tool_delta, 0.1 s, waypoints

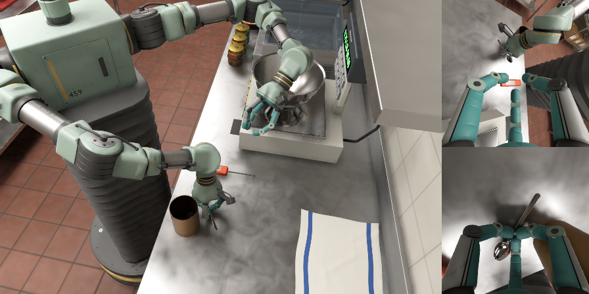R -42 906 509, 1 99 -15, -92 -5 -39, 3, tips 0 -11 132, 7 5 132, -7 5 132. L 88 679 668, -57 65 -50, -63 -74 -25, 28, tips 0 22 147, 19 -11 147, -19 -11 146. Camera 912, 0 76 65, 100 0 0

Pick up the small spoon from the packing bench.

R500500492500500500497t500504498i497497497m501498499 L500500500500500500501t500500500i500500500m500500500
